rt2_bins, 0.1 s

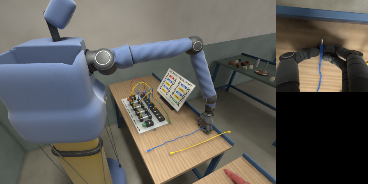R 96 -1009 851, -1 0 -100, -93 -38 1, 8, tips 0 -18 158, 15 14 159, -15 10 159. Base. Camera -722 -425 1847, 82 -1 -57, -3 -100 -2

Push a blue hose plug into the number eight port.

0 128 128 130 128 128 128 255 128 127 128 128 129 128 128 129 128 128 128 128
